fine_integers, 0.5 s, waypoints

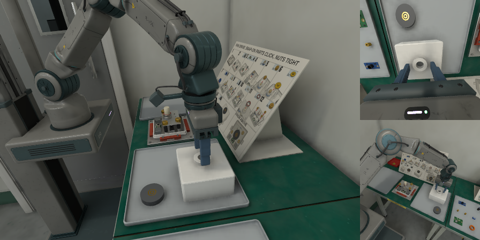R 514 -380 90, 0 -1 -100, -3 100 -1, 54. Base. Camera 447 -750 376, 6 88 -47, 99 -11 -9
51448,-38031,8962,-407,31400,-104,5445,0,0,0

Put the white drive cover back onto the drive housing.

51525,-38005,7775,-299,31395,-115,5445,-2,-6,1
